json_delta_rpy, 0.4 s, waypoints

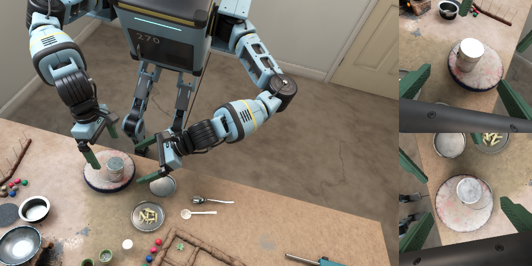R 642 2 129, 2 32 -95, 100 0 2, 110. L 631 103 95, 28 -75 -60, -92 -38 5, 110. Camera 1132 264 814, -69 -2 -73, -20 96 17

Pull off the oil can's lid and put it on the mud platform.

{"right": {"position": {"x": 14.5, "y": 11.3, "z": -9.5}, "rotation": {"roll": 1.6, "pitch": 0.9, "yaw": -8.2}}, "left": {"position": {"x": 7.3, "y": -16.8, "z": -15.0}, "rotation": {"roll": -2.8, "pitch": -4.1, "yaw": -5.0}}}
